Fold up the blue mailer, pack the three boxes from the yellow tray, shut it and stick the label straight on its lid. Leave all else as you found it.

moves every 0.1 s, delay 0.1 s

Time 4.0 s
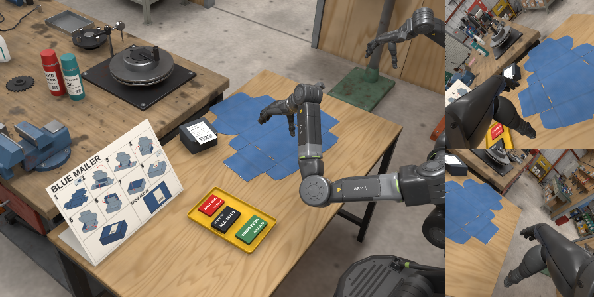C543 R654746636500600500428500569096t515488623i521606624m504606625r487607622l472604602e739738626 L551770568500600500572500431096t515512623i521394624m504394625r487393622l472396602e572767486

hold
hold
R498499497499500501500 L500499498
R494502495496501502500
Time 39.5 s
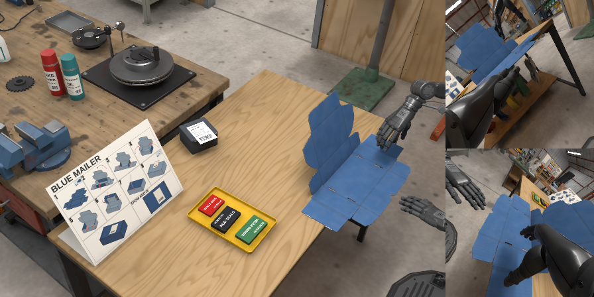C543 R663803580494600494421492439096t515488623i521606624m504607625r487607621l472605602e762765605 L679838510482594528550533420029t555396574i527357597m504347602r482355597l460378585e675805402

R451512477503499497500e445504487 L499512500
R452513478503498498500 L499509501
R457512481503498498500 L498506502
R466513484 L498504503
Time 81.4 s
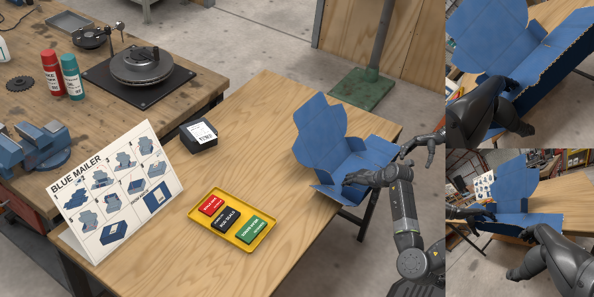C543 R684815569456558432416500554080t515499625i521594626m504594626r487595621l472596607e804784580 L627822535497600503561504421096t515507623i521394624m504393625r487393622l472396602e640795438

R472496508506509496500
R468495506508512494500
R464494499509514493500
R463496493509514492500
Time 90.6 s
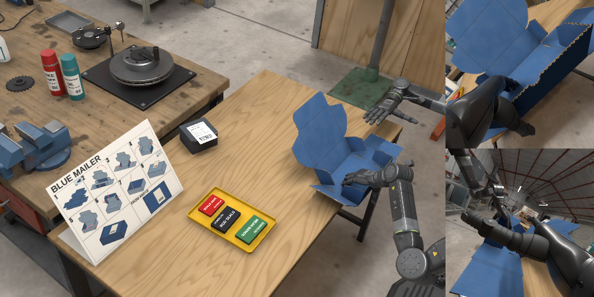C543 R658806600471577443442439447096t622516546i527643597m504653602r482644598l460622586e741780594 L627822535497600503561505421096t516508624i521394624m504394626r487393622l472396602e640795438

R477506471493501491500
R476508468493501491500 Lm500502501
R480510474494501492500
R487512484
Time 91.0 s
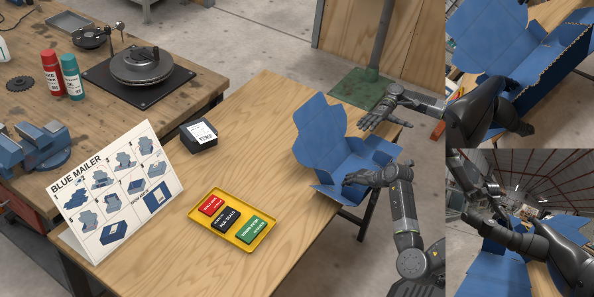C543 R651808591477575438435441452096t622516546i527643597m504653602r482644598l460622586e736782590 L627822535497600503561505421096t515507623i521394624m504394626r487393622l472396602e640795438

R494515492498500498500
R499518496500500500500 Lt501500500
R503519496502500503500e505505498
R507515493506500507500
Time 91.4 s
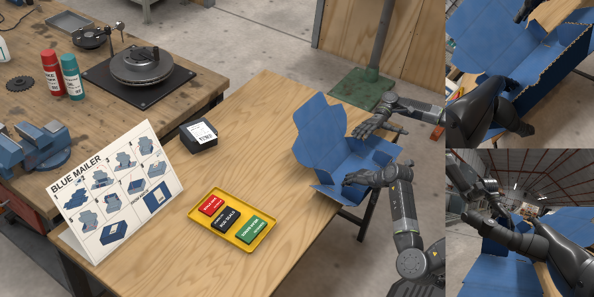C543 R648814586480573435433442454096t622516546i527643597m504653602r482644598l460622586e733784587 L627822535497600503561504421096t515507623i521394624m504394625r487393622l472396602e640795438

R511512491508500509500
R512513489508500510500
R511514490508500510500
R510515490508500509500
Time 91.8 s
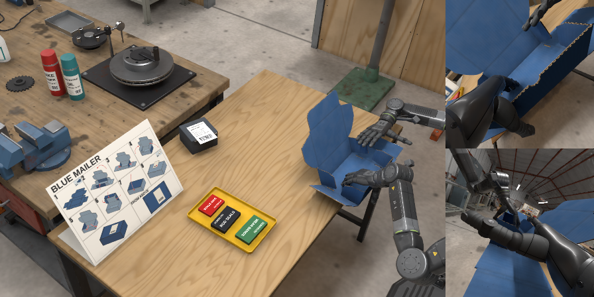C543 R652820583471577443440439448096t622516546i527643597m504653602r482644598l460623585e741790586 L627822535497600503561504421096t516507623i521394624m504393625r487393622l472396602e640795438

R507514493508500508500
R502511497508500509500
R497508502508500509500
R494507504508500510500
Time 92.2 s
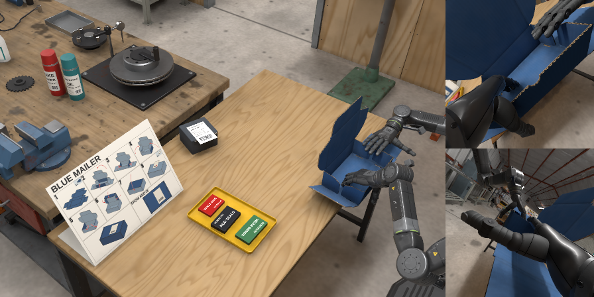C543 R654825580460578452449438441096t622516546i527643597m504653602r482644598l460623585e749794583 L627822535497600503561504421096t516507623i521394624m504393625r487393622l472396602e640795438

R493506505508500509500
R495505503505500505500l500501500 Lt499502501
Ri501498503 Lt499503500
Lt499504499m499503502
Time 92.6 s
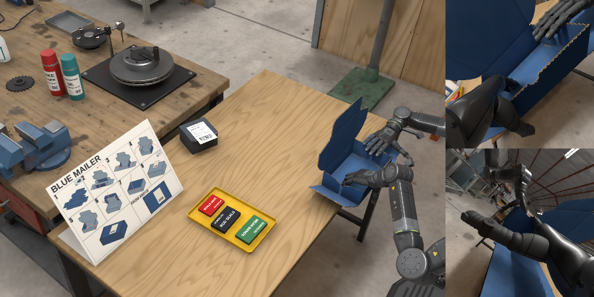C543 R652826582451577460456438435096t622516546i525645594m504653602r482644598l460623585e748795582 L627822535497600503561504421096t516508624i521394624m504393625r487393622l472396602e640795438

Lt500502499
hold
L500507498m500503502
R500504499 L501502498
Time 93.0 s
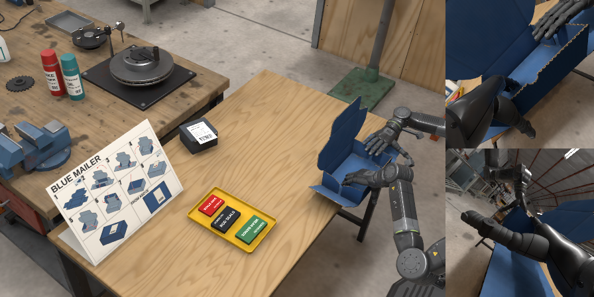C543 R652826583451577460456438435096t622516546i524646593m504653602r482644598l460624584e748795582 L628822535497600503561504421096t515512623i521394624m504393625r487393622l472396602e640795438

L501496498
R500504499 L501489499497501497500
Ri502497504 L502479499
L503465498m500499499
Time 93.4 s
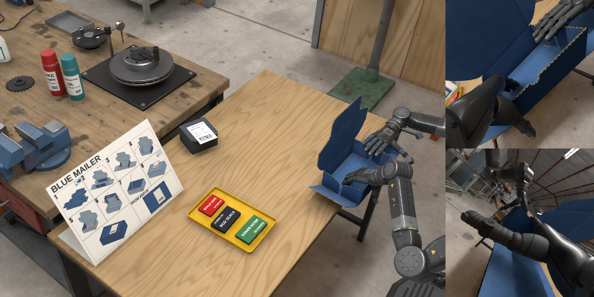C543 R651827583451577460456438435096t622516546i524646593m504653602r482644598l460625583e748796582 L628819535500600500561501421096t515512623i521394624m504396627r487393622l472396602e639794439

L504457497m500498498e486485510
L504454496
L502459494
Rl499498502 L500467491
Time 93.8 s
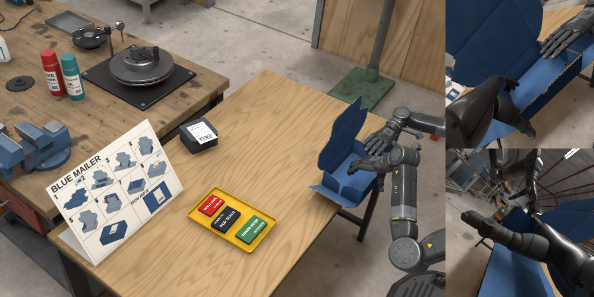C543 R651827583450577460456438435096t622516546i524646594m504653602r482644598l460625583e748795582 L629802534500600500561500421096t515512623i521394624m504394625r487393622l472396602e634789443

L496475486
L492483480
L487487472
L481489463
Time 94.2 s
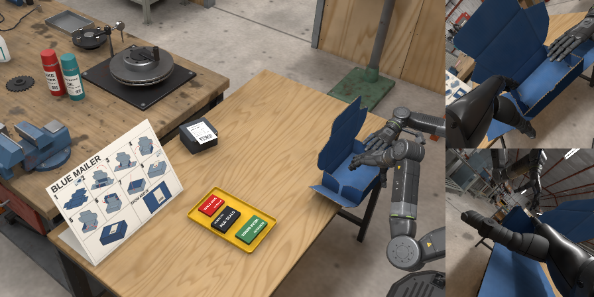C543 R651827583450577460456438435096t622516546i524646594m504653602r482644598l460624584e748795582 L627793527500600500561500420096t515512623i521394624m504394625r487393622l472396602e631785442

L477489457
L475490454501500499500
L474492455504501497500
L471497457510502492500
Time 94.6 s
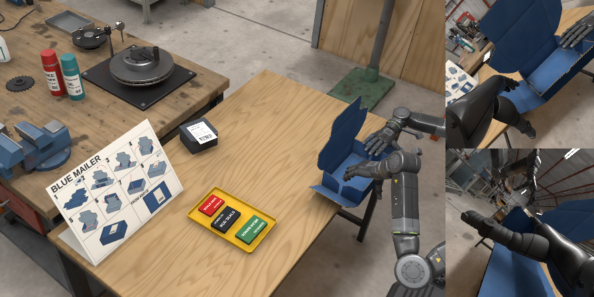C543 R651827583450577460456438435096t622516546i524646594m504653602r482644598l460624584e748795582 L617789510501600501561500420096t515512623i521394624m504394625r487393622l472396602e630781425

L469501462515503488500
Ri501497504 L469505468518504485500
L470507475520504484500
L471509478520504484500
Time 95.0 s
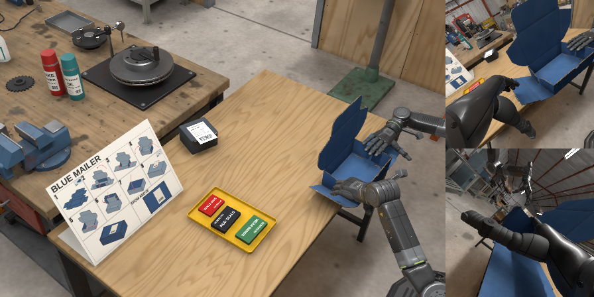C543 R651827582450577460456438435096t622516546i524645594m504653602r482644598l460624584e748796582 L605789496520596522557507418096t515512623i521394624m504394625r487393622l472396602e637778402

Ri502497504 L472510479520504484500
L473511480520504484500
L475514483519504485500
L480516488517503487500
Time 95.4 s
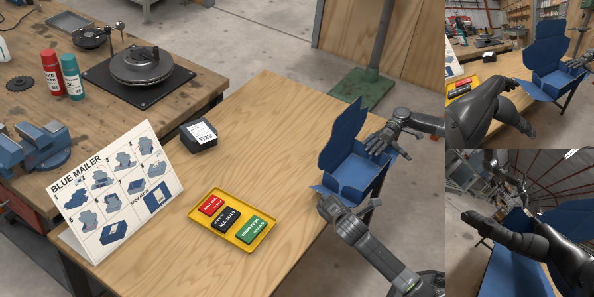C543 R651827582450577460456438435096t622516546i523646594m504653602r482644598l460624584e748796582 L593793488542578546555518419096t515512623i521394624m504394625r487393622l472396602e643782398

Rl499499501 L487520495514503489500
L493525503511503491500
Rl499499502 L496532509509502492500
L497541513510502492500
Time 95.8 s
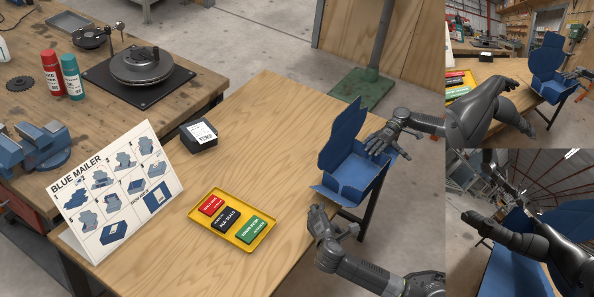C543 R651827582450577460456438435096t622516546i523646594m504653602r482644598l459624583e748796582 L588802487556560558555525421096t515512623i521394624m504394625r487393622l472396602e643789407

L498541513509502493500
L500525509505501496500
hold
L501499500500500500500
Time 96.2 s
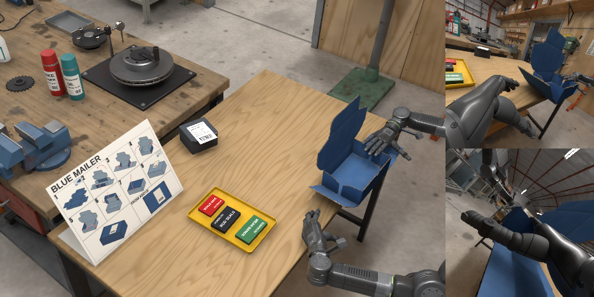C543 R651827583450577460456438435096t622516546i523646594m504653602r482644598l459625583e748796582 L588815491561549562556529422096t515512623i521394624m504394625r487393622l472396602e643794418

hold
hold
hold
hold
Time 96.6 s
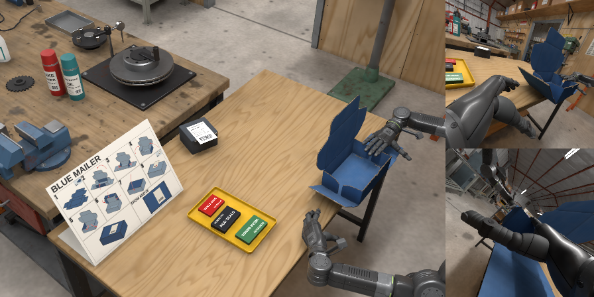C543 R651827582450577460456438435096t622516546i523645594m504653602r482644598l459625583e748795582 L588815491561548562556529422096t515512623i521394624m504394625r487393622l472396602e643794418

hold
L502498500
hold
hold
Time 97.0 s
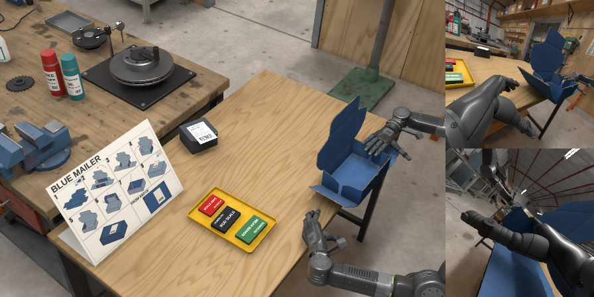C543 R651827582450577460456438435096t622516546i523645594m504653602r482644598l459625583e748795582 L588815491561549562556529422096t515512623i521394624m504394625r487393622l472396602e643794418

hold
Ri503497503
Lr500505501
Rl500498503 Li501500500m501500500r500528499l501515506
Li502500500m502500500r501559478l505546502
Li502500500r502557452l507562477
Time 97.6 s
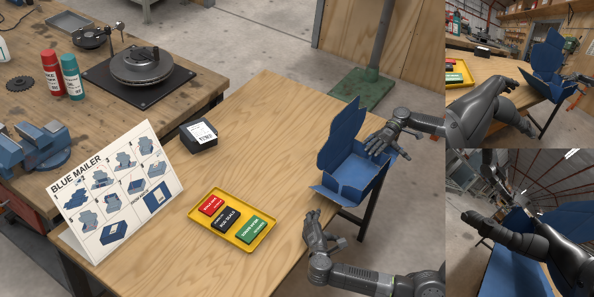C543 R651827582450577460456438435096t622516546i524644595m504653602r482644598l459625583e748796582 L588815491561549562556529422096t515512623i521394624m504394625r487404623l472400604e643794418

Lr503531452l505544454
Lr501507472l502516459
hold
Ri502498503
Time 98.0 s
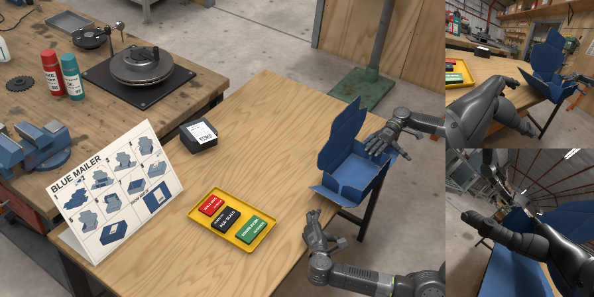C543 R651827582450577460456438435096t622516546i524644595m504653602r482644598l459624584e748796582 L588815491561549562556529422096t515511623i523394624m506394625r490460571l478462566e643794418

Lr500500498l501500498
hold
Lr500500498
L505498506500501501500t500489501i500509501m501505500r500499498
L513497518501502503500t500484501i500514501m501511500
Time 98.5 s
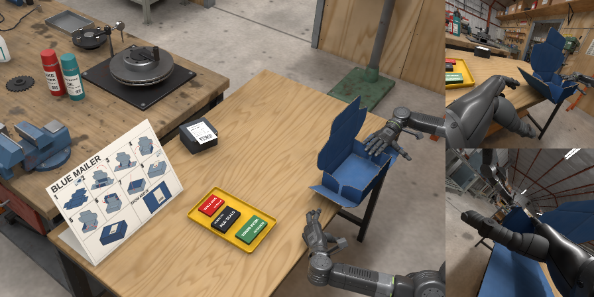C543 R651826582450577460456438435096t622516546i524645595m504653602r482644598l459624584e748796582 L588814491561549562556529422096t515511623i523395624m506394625r490460568l479461560e643794418

L517494526502503506500t500484501i500514500m500512500
L515489525504506510500t500492500i500512500m500512500
L510485519505508514500t500493500i500506500m500512500
L506485514506509515500i500505500m500505500
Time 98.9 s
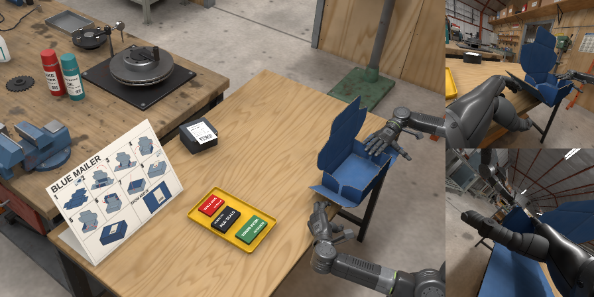C543 R651826582450577460456438435096t622516546i524645595m504653602r482644598l459624584e748796582 L594812500560553560547538420068t515494624i523413625m506410625r490460567l479461560e645796420

L505485512506509516500m500505500
L505486511506509516500t500495500i500503500m500502500r500500499
L505486512506509516500t500489500i500505500m500505499r500500497l500500498
L506487513506509515500t499500500i501500500m500501500r500500499l500499500
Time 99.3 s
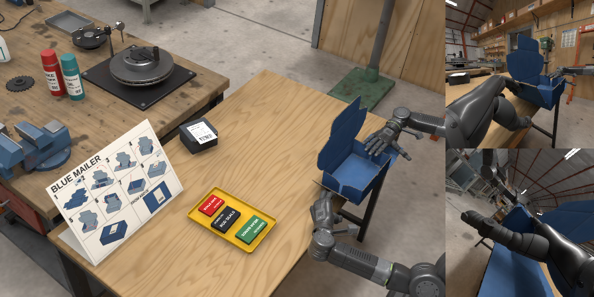C543 R651826582450577460456438435096t622516546i524645595m504653602r482644598l459624584e748796582 L596806505555561558526553419057t515488624i523417625m506416625r490460566l479461560e643796425

L506488513506509515500r500500501
L507488514506509516500l500500501
L507489515506510516500i500498500
L508489516506510516500t500501500
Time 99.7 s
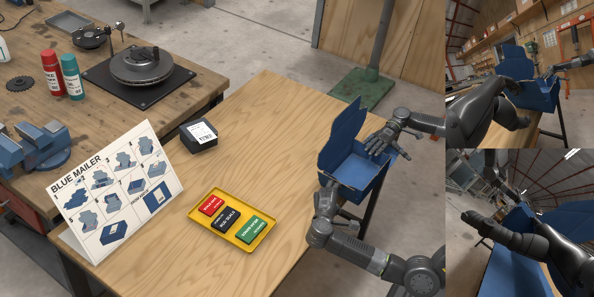C543 R651827582450577460456438435096t622516546i524645595m504653602r482644598l459624584e748796582 L598802511548567557502564423057t515489624i524417625m506417625r490460566l478461560e640794430

L509491516506509515500
L510492517506509515500
L511493519506509515500
L513494521506509515500
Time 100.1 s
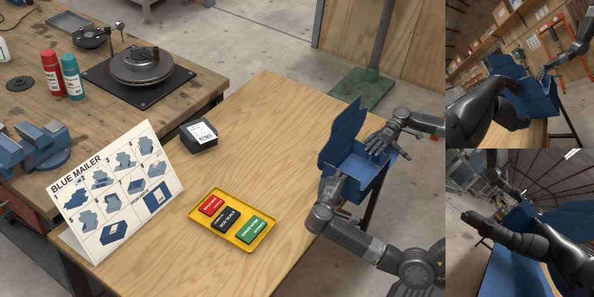C543 R651827582450577460456438435096t622516546i524645595m504653602r482644598l459624584e748796582 L601799518540572557477568430058t515490624i524417625m506417625r490460566l478461560e638793436

L515497523506509513500i500499501
L516501523506508509500
L516505523506505506500
L515508521506499505500
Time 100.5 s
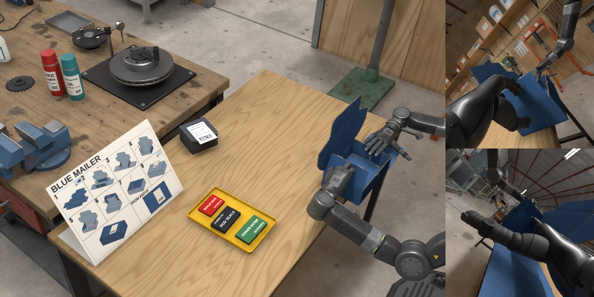C543 R651827583450577460456438435096t622516546i524645595m504653602r482644598l459624584e748796582 L607799527535573559458568440058t515490624i523417626m506417625r490460566l478461560e638793442

L515513518506495506500
L513516515506493506500e519517495
L510514511505493505500
L505508506i501499499
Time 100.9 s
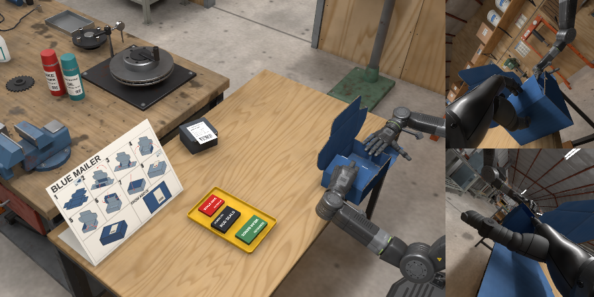C543 R651827582450577460456438435096t622516546i524645595m504653602r482644598l459624584e748796582 L612804535525570567456570444058t515490624i523416626m506417625r490460566l478461560e644798444

Li501500499
Li501501499
Lt501499501i500502500
Li500503500
Lt502498501
L501501501499500501500t502500500i500504500m500502500
